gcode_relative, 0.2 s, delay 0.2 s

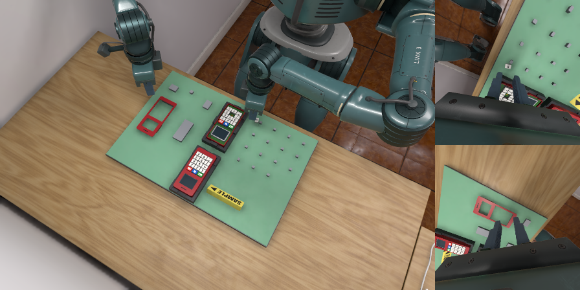R 417 -276 114, 0 0 -100, -77 -64 0, 26. L 317 -5 62, 0 0 -100, 97 26 0, 23. Base. Camera 791 139 838, -39 -21 -90, -49 87 1

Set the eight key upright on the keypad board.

T2 G91 G1 X0.2 Y-0.3 Z-3.4 A-0.1 B-0.1 C0.1 S23.3
